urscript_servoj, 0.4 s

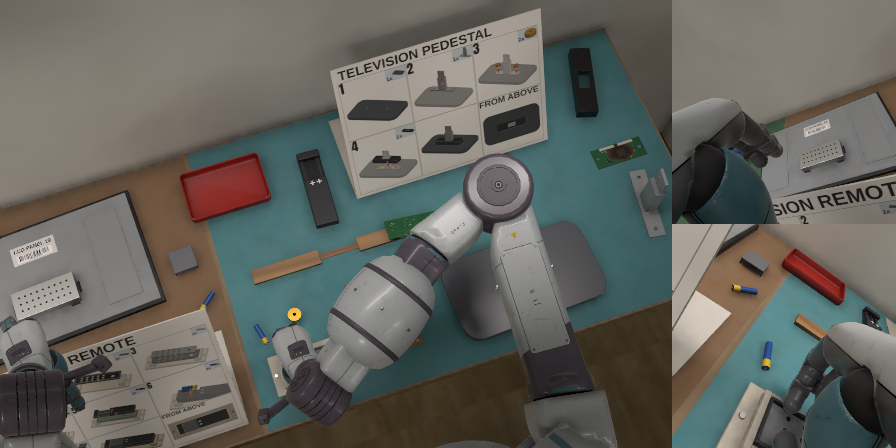R joints 136 29 -101 133 60 -101 123, 583 0 24, 0 0 -100, 94 -34 0, 8, tips 24 38 133, 26 78 135, 9 54 92. L joints 112 47 -27 106 61 -115 33, 740 330 336, 0 0 -100, -100 0 0, 119, tips 21 14 152, 30 -130 154, 6 -130 154. Torso joints 258. Base. Camera 156 164 1757, 32 -21 -92, -61 -79 -3
servoj([2.3667, 0.5033, -1.7623, 2.3268, 1.0484, -1.7578, 2.1493]) # right
rq_move(238) # right
set_thumb([0.024, 0.038, 0.133]) # right
set_index([0.026, 0.078, 0.135]) # right
set_middle([0.009, 0.054, 0.092]) # right
servoj([1.9541, 0.8132, -0.4709, 1.8437, 1.0562, -2.0055, 0.5792]) # left
rq_move(0) # left
set_thumb([0.021, 0.014, 0.152]) # left
set_index([0.030, -0.130, 0.154]) # left
set_middle([0.006, -0.130, 0.154]) # left
set_torso([0.258])
set_base([0.000, 0.000, 0.0000])

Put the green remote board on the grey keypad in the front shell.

servoj([2.3762, 0.5120, -1.7467, 2.3380, 1.0671, -1.7669, 2.1451]) # right
servoj([1.9548, 0.8130, -0.4709, 1.8445, 1.0564, -2.0064, 0.5798]) # left
set_base([0.000, 0.000, 0.0001])
